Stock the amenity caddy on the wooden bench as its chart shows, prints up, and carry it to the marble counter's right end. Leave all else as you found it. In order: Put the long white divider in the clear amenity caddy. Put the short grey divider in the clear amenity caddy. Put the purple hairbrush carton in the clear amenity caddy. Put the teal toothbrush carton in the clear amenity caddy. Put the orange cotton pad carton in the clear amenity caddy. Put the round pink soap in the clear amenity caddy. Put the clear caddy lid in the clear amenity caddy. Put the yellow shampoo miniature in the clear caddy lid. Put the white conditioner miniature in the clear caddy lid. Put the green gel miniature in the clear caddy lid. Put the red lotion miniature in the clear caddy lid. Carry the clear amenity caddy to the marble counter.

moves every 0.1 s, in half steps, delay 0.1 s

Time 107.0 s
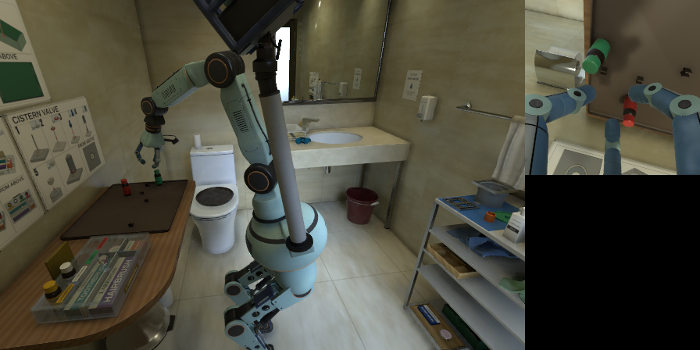C524 R375596502470595511476504403040t500472646i524514646m476514646e468504461

R500518546
R500524523502502501500
R498516509502502501500
hold
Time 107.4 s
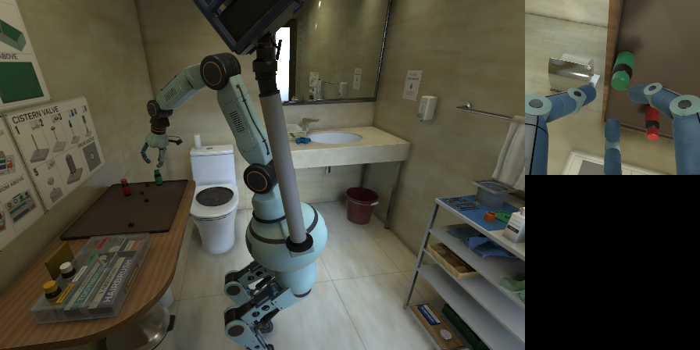C524 R375600511469594513473504404040t500472646i524514646m476514646e464505465

hold
hold
R500512497
R499526494
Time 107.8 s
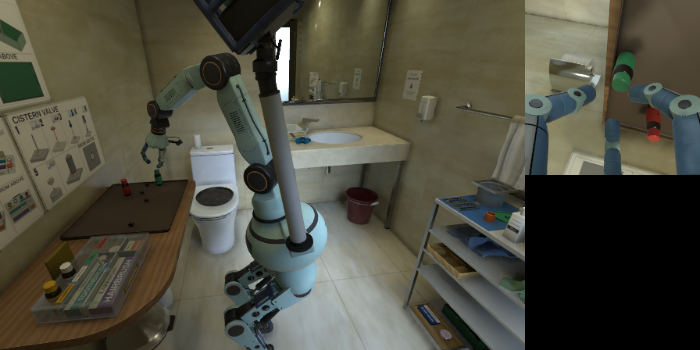C524 R375600511469594513473505404040t500472646i524514646m476514646e464505465

R498534496
R498536499
R500534500
R501528498
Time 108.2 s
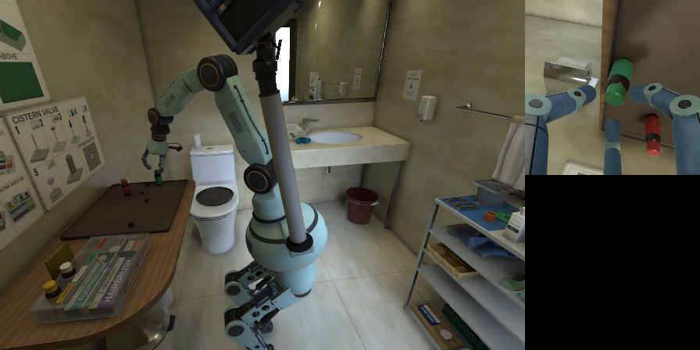C524 R374607510470594513473505404040t500472646i524514646m476514646e461506466

R501514498
R500504500
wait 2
Rt500504500i496498500m503498500
hold
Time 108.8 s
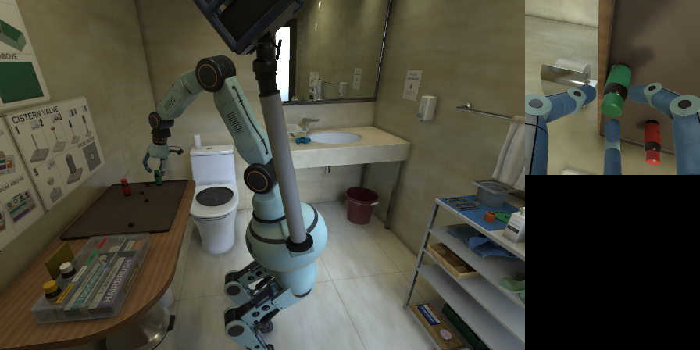C524 R375610510470594513473505404040t500472646i524514646m476514646e460507466

Rt500504500i496498500
Rt500504500i496498500m503498500
Rt500504500i496498500m503498500
Rt500504500i496498500m503498500
